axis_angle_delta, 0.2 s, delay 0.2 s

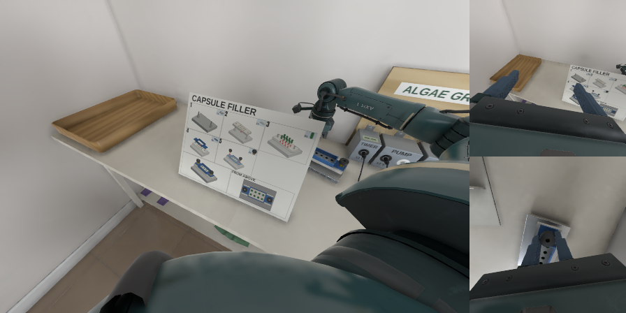R 409 -520 936, 0 -1 -100, 79 -62 0, 29. L 413 173 1360, 82 -46 -35, -56 -79 -26, 110. Base. Head -26 43. Camera 103 -36 1329, 65 -32 -69, -44 -90 0

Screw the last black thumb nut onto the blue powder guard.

right position: 0.0 0.0 -0.2; rotation: 0.00 0.00 -1.00 17.3; gripper: 2.4
left position: 0.0 0.0 0.0
